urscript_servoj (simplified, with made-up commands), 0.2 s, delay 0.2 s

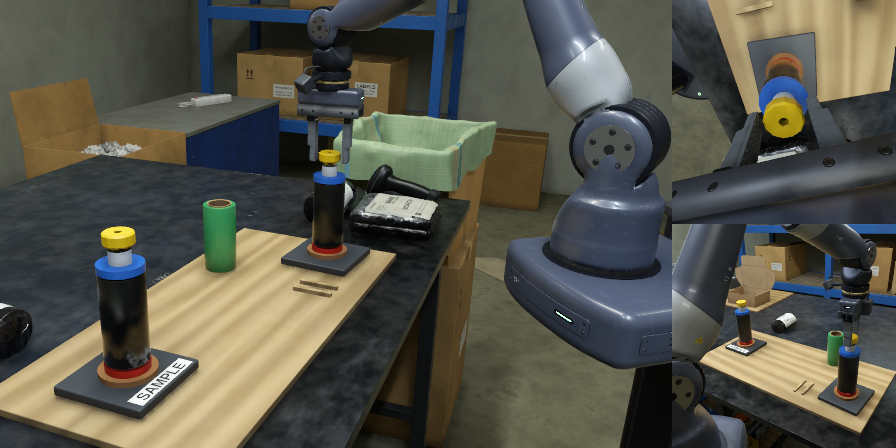R joints 52 39 78 0 64 70, 361 -387 218, -1 1 -100, 84 -54 -1, 49. Torso joints 542. Base. Camera 715 761 509, -29 -90 -33, -95 30 3
servoj([0.9089, 0.6785, 1.3589, -0.0010, 1.1134, 1.2278])
rq_move(142)
set_torso([0.542])
set_base([0.000, 0.000, 0.0000])

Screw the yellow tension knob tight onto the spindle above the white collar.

servoj([0.9106, 0.6776, 1.3600, 0.0013, 1.1117, 0.3551])
